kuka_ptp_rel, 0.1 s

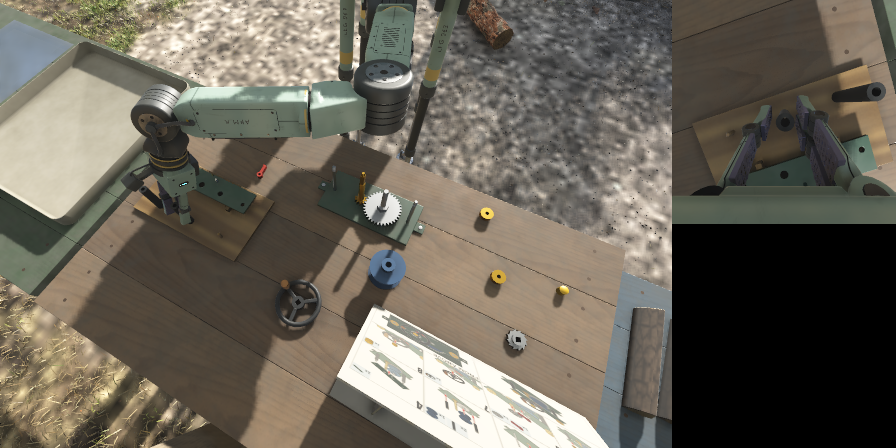R joints -15 100 90 88 95 75 -45, 794 -321 882, 32 -18 -93, -49 -87 0, 31. Torso joints 618. Base. Camera 989 116 1496, -39 -14 -91, -29 96 -2

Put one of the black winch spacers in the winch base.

GRIP(0.3)
